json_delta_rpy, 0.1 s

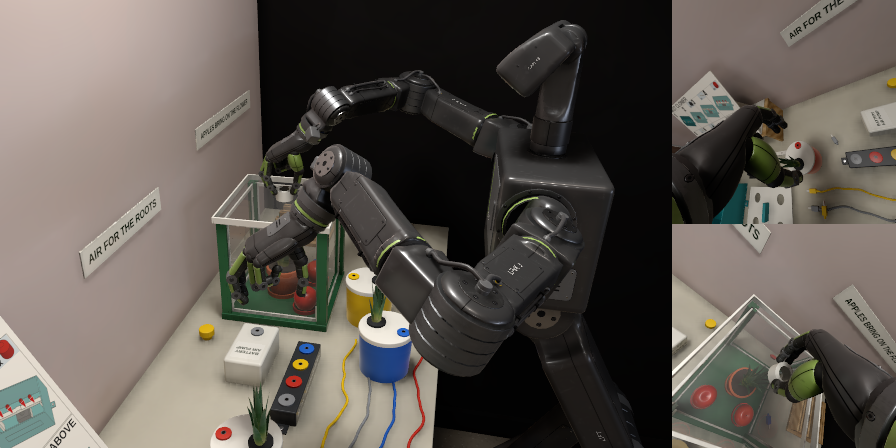R 548 -155 297, -1 -6 -100, 100 4 -1, 29, tips 15 27 125, 24 67 125, 5 74 125, -10 43 56, -22 41 51. L 436 306 328, -1 0 -100, -94 -34 1, 73, tips 15 -3 124, 24 -91 125, 6 -91 125, -10 -40 66, -22 -40 59. Base. Camera 194 1058 835, 17 -88 -44, -98 -20 2

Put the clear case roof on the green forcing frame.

{"right": {"position": {"x": 0.2, "y": 0.2, "z": -3.0}, "rotation": {"roll": 0.0, "pitch": 0.0, "yaw": -0.5}, "grip": 0.14}}
